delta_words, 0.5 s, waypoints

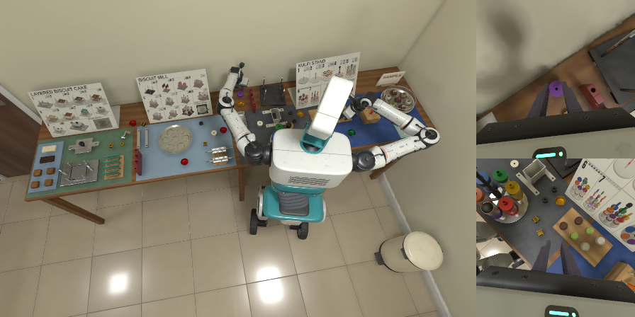R 547 1210 871, -28 93 25, 68 0 73, 26. L -8 1322 1200, 10 93 36, 96 0 -27, 34. Base. Camera 2175, -1 89 45, 100 2 0

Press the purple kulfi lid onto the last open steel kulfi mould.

R right 0 L left 1 down 26 tipaway 0 B500500500
